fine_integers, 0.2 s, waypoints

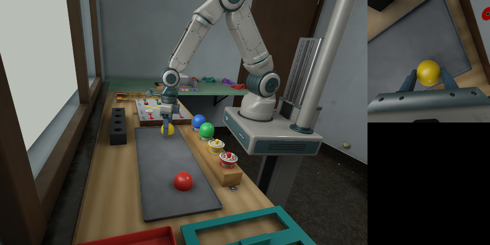R 480 53 51, -1 0 -100, -27 -96 0, 56. Camera 525 828 408, -13 -91 -39, -99 11 8
48033,5329,5136,31116,-4213,-87,5590

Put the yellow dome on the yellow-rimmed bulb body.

46878,6590,9527,31113,-4219,-97,5444
